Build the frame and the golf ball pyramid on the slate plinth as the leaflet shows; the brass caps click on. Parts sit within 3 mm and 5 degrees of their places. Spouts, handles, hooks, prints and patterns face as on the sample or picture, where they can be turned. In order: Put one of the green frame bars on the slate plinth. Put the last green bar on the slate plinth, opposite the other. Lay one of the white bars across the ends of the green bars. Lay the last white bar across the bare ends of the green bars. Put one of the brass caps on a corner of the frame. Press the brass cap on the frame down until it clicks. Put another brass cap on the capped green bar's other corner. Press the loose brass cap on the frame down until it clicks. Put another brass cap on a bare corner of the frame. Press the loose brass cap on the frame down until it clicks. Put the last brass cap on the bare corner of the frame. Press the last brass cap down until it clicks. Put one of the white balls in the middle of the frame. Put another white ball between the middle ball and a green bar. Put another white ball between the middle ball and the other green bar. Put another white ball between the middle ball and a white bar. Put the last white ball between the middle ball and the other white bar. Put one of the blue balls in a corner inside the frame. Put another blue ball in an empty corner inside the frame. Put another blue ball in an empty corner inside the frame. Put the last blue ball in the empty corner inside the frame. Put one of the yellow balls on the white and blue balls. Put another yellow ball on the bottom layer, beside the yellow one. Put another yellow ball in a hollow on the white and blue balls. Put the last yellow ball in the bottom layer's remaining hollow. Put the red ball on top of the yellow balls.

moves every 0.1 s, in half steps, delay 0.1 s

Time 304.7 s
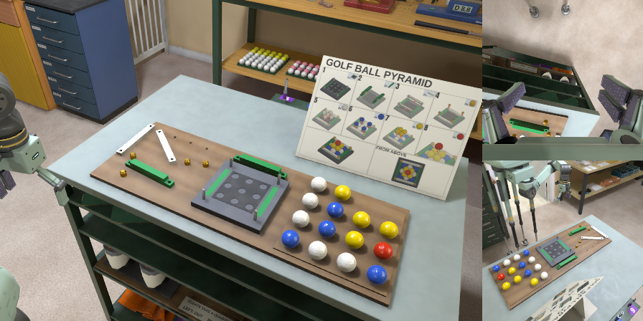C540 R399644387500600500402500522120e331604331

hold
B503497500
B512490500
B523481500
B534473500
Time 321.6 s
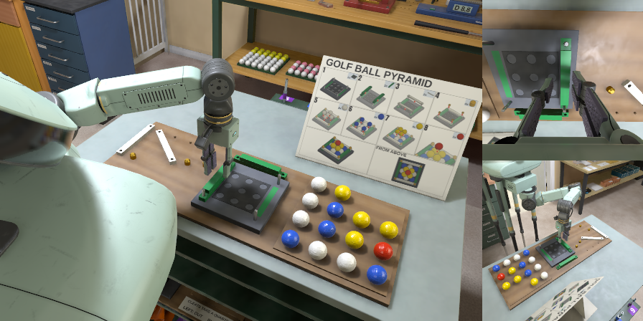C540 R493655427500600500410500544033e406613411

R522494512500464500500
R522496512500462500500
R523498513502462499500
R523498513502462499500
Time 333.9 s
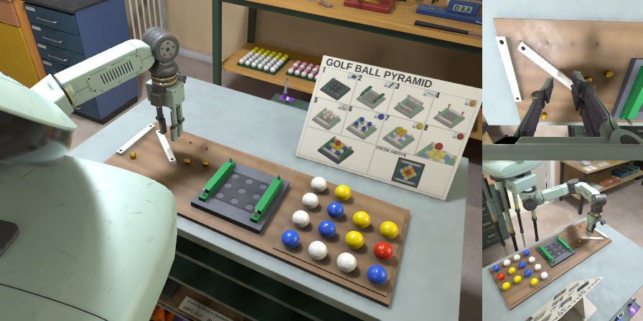C540 R454654465501600499590499456033e392613404

R410512560
R415518556501498502500
R428520548
R454520533
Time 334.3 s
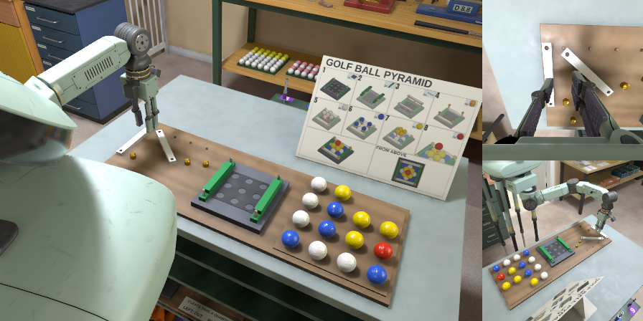C540 R435657478501600499590499456033e390614402

R479520516
R493514507
hold
hold
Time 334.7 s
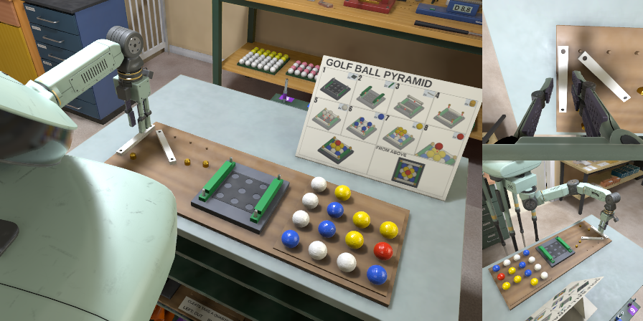C540 R430660481500600500590500456033e389616403

hold
hold
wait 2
R501508502
R503518501
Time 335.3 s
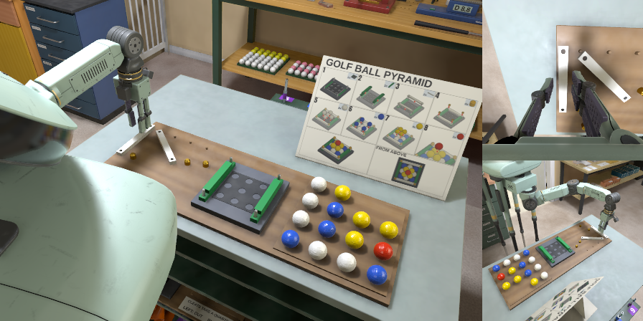C540 R431660481500600500590500456033e389616402

R503530501
R500538500
R500534500
R500522500
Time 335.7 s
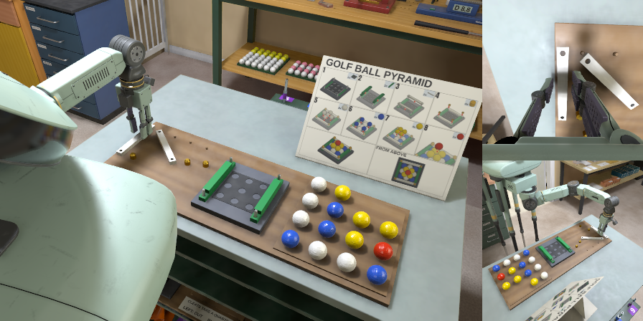C540 R431667481500600500590500456033e389619403

R500510500
hold
hold
R500500500500500500467
hold
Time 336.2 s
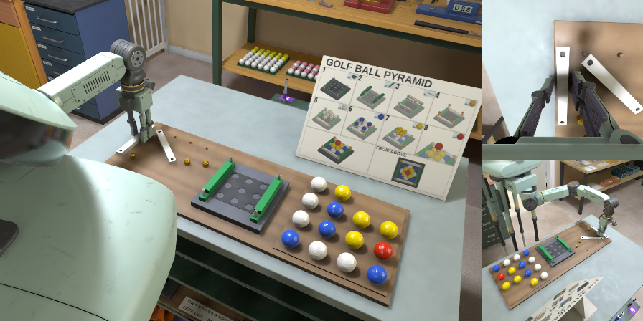C540 R431669481500600500590500456033e388621403

hold
hold
hold
hold
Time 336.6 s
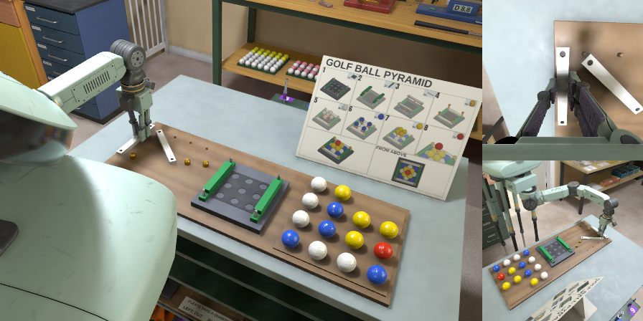C540 R431669481500600500590500456018e388621403

hold
hold
R500498500
R502488499
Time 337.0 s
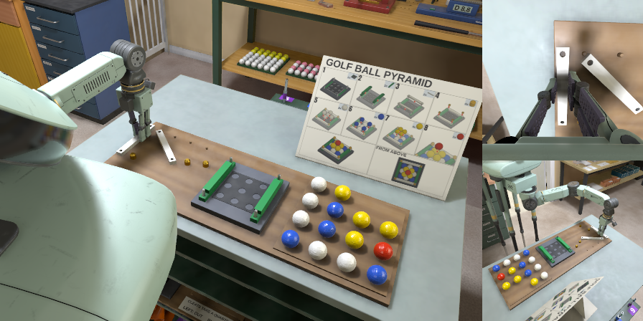C540 R431669481500600500590500456018e388621403

R505474497
R519456489
R537446483
R548450475500496500500
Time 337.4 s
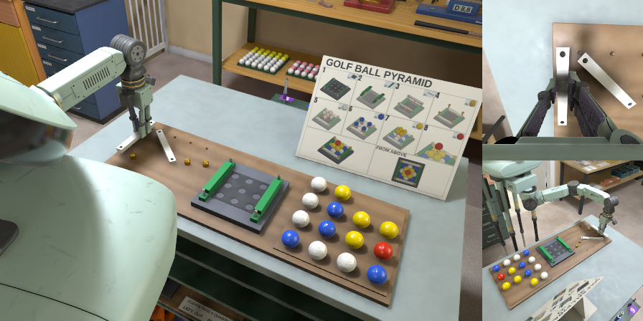C540 R433664480500600500590500457018e389618403

R553462472500490500500
R547476476500480500500
R541484478497470499500
R541488478497464499500
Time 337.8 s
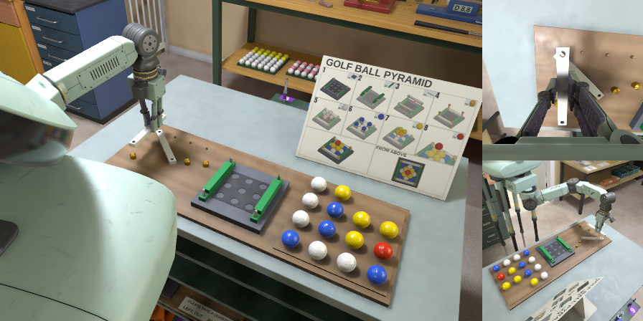C540 R443655475500600501593501464018e391612403

R545488477500462500500
R547488476500462500500
R548490475500464500500
R552492473500462500500
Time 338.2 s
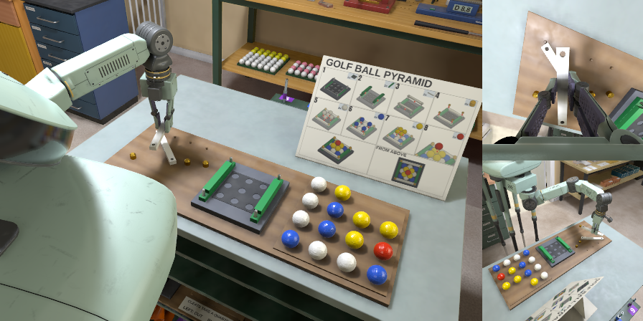C540 R453652470500600500600500491018e394609403

R557494470500462500500
R558494468499464498500
R561494469499464498500
R563496468500464500500
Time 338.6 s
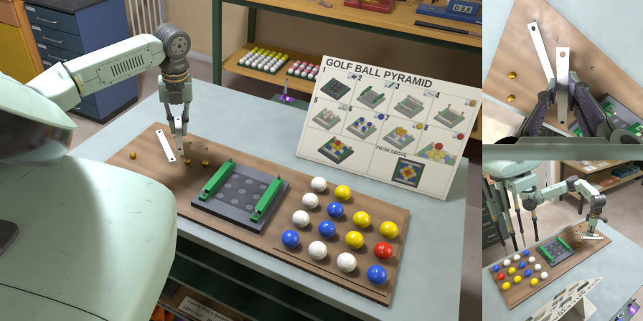C540 R464651463500600500598500518018e398605404

R564496467500462500500
R564496467500462500500e530488509
R559498470500464500500e527504516
R557498470499464498500e525514519
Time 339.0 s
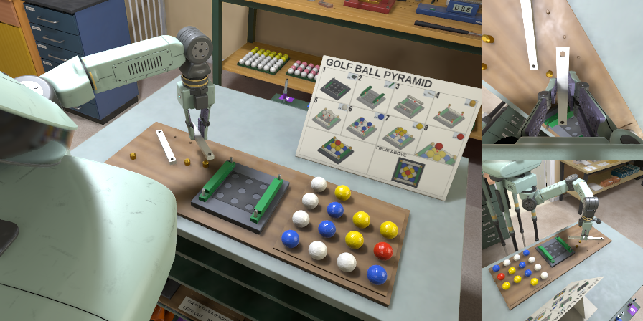C540 R478650456499600500589501545018e405601406

R553498472499462498500e527504516
R550500474500462500500e528494510
R550500474500462500500e529500512
R547502476500462500500e527512516
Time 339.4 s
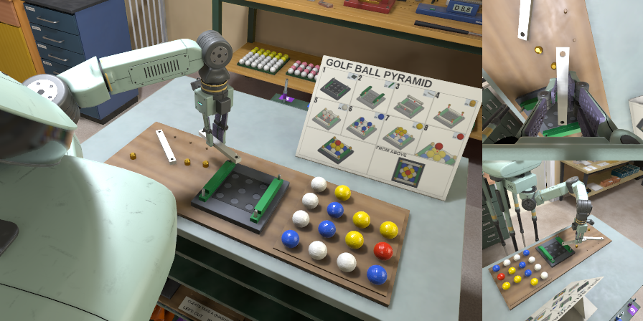C540 R490650450500600500574500567018e411602409

R542504480499464498500e525508512
R541502478499466498500e526494507
R544504476500470500500e529490504
R552510473500482500500e534494508
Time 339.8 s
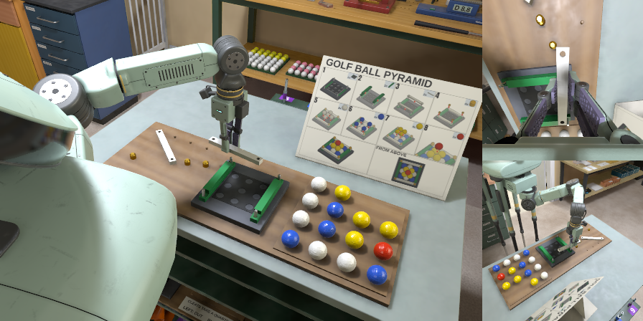C540 R499650445500600499553500585018e417603412

R558516471e539500512
R543516478
R523516487
R507512496
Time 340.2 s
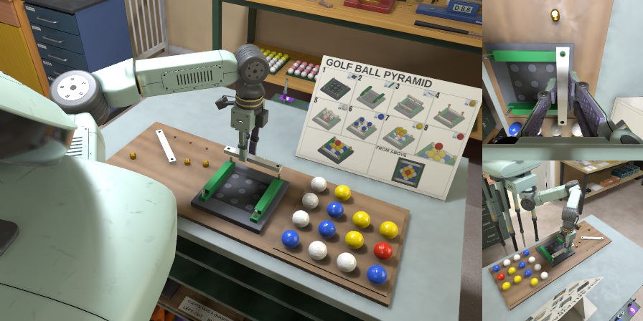C540 R510653440500600499546501589018e424602414

R502506499
hold
hold
R500500500
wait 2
R500506500501500502500
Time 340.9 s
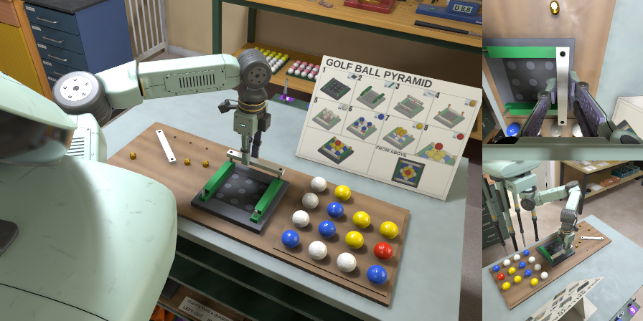C540 R511655439500600499546500589018e425603414

R500512500
R500514500503500501500
R500512500
R500506500
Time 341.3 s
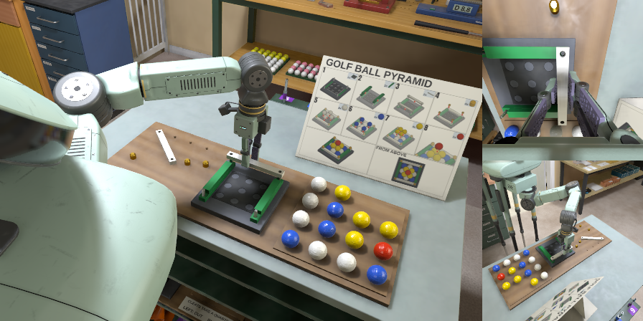C540 R511657439499600500546500589018e425603414

hold
hold
R500508500
R500516500
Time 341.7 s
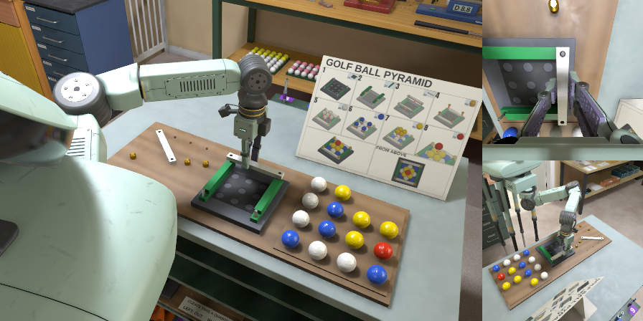C540 R511658439500600501546499589018e425603414

R500518500
R500516500500500500515
R500510500
hold
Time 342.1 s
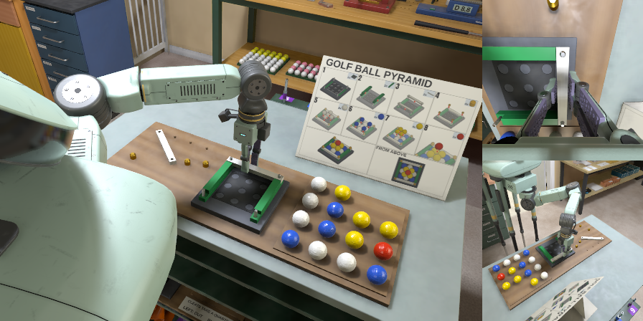C540 R511661439500600501546500589019e424605415

hold
hold
hold
R500498500
R500488500
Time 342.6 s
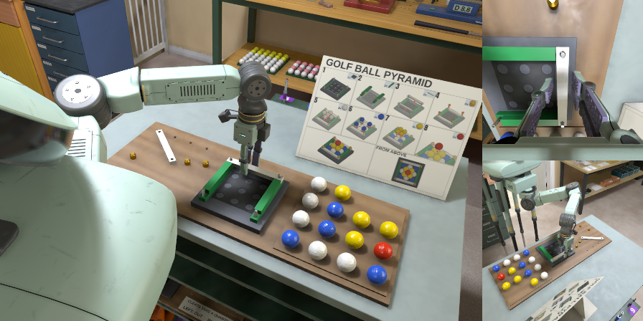C540 R511662439500600501546499589033e424605415

R498478501
R487470506
R472466516
R458472523500506500500
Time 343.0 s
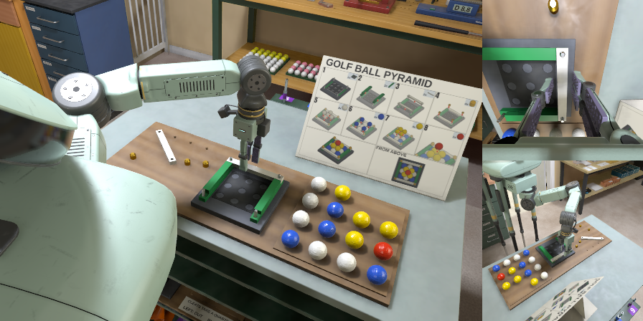C540 R510657440500600501546499589033e424603414

R446480531500514500500
R432488538498524501500
R422494542498532501500
R414498548500534500500e445526489
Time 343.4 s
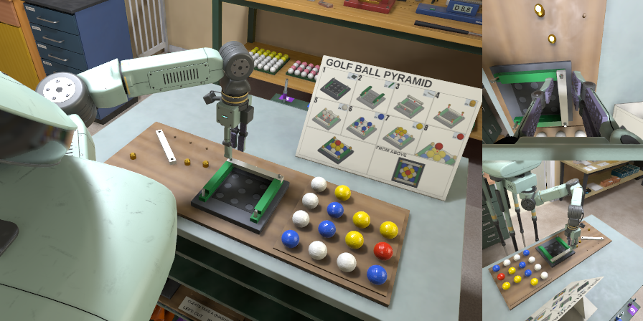C540 R499653446500600501554500584033e416603412

R411500550500532500500
R409502551500530500500
R411502550500532500500
R410506548500534500500
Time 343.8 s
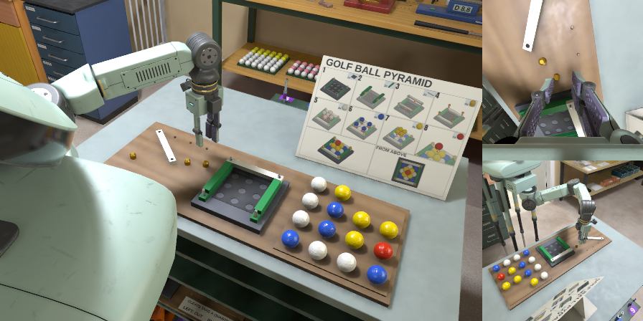C540 R480652456500600500573499568033e405608409

R416508546499534503500
R422510542501534502500
R433512537500532500500
R437516535500520500500
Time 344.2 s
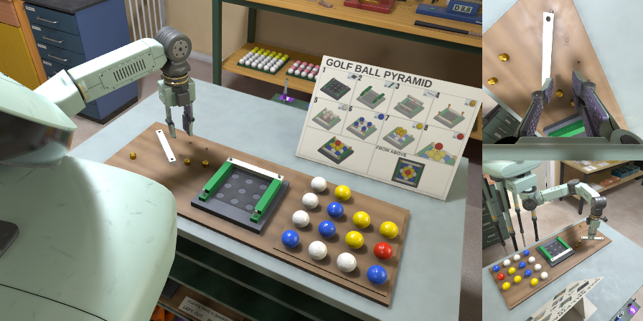C540 R462654466500600500588500548033e397612406

R444522532
R463522520501500502500
R482520509
R495512503
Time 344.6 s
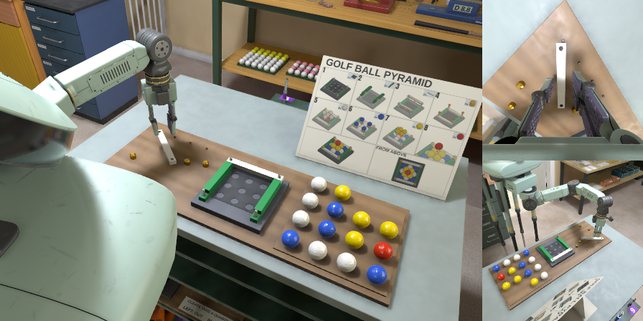C540 R450658473501600500592500540033e393615405

R498506501
hold
R500500500
hold
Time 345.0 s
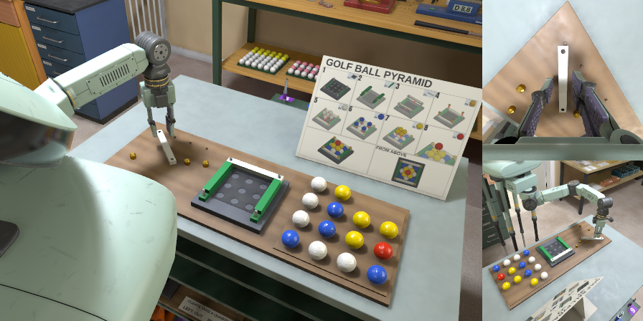C540 R449660473500600500592500540033e393616405

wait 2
R501508502
R501518502
R501530502
R498536501
R500532500
